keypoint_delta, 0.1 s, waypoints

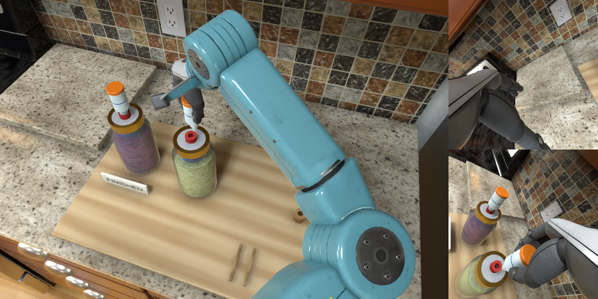R -62 432 417, 0 100 0, -40 0 92, 23, tips 16 27 124, 25 66 125, 7 65 125. L -471 376 403, 0 100 0, 8 0 -100, 96, tips 15 12 123, 21 -106 124, 4 -106 125. Camera 702, -1 80 60, 100 1 0

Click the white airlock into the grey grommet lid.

R491507499492501513504500486t503530488i497485495m499486493 L500500501
